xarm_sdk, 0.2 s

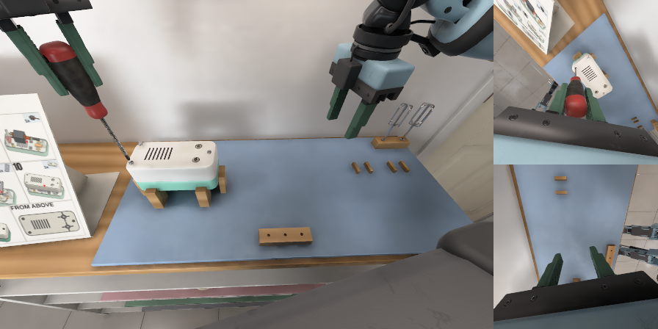R 440 -278 209, 0 0 -100, -100 0 0, 52. L 501 138 312, 0 0 -100, 43 -90 0, 31. Base. Head -15 48. Camera 190 -20 428, 65 -17 -74, -26 -97 0
right.set_servo_cartesian([439.7, -278.0, 209.0, 179.7, -0.1, -90.0])
right.set_gripper_position(401)
left.set_servo_cartesian([501.0, 137.8, 312.3, 180.0, -0.1, 25.7])
left.set_gripper_position(239)
base.move(0.0, 0.0, 0.0)
head.move(-14.9, 48.0)

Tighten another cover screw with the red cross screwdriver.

right.set_servo_cartesian([439.6, -278.1, 208.6, 179.7, 0.1, -89.9])
left.set_servo_cartesian([501.0, 138.1, 312.3, 179.9, -0.1, 53.1])
left.set_gripper_position(138)
